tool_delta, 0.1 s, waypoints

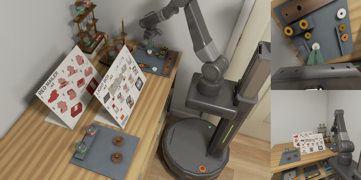R 102 1065 1341, 0 100 0, -60 0 -80, 5. Base. Camera 1165, 0 76 65, 100 0 0

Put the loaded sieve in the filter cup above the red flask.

R492507465500500501495 B500500500
